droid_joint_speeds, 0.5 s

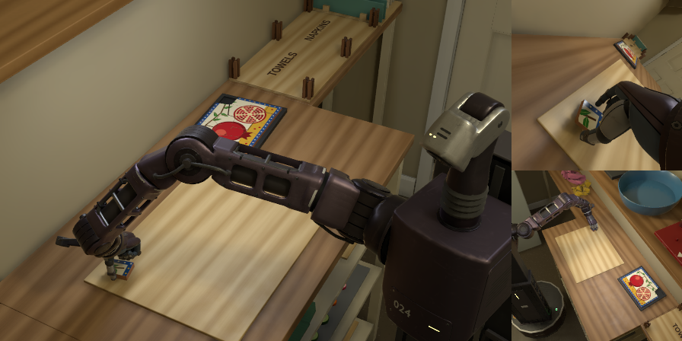R joints -57 122 -11 68 117 -65 138, 286 -616 29, 0 0 -100, -89 -47 0, 33, tips 13 8 105, 13 71 105, 6 36 63, -8 34 56, -18 33 50. Torso joints 658. Base. Camera 898 374 1138, -57 -55 -60, -70 72 1

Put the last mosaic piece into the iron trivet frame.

[-0.02, 0.00, 0.01, -0.01, 0.00, 0.00, 0.00, 0.74, 0.000, 0.014, 0.000, 0.000, -0.017, 0.000, 0.000, 0.000, 0.000, 0.000, 0.000, 0.000, 0.000, 0.000, 0.000, 0.000, 0.000, 0.000, 0.000]
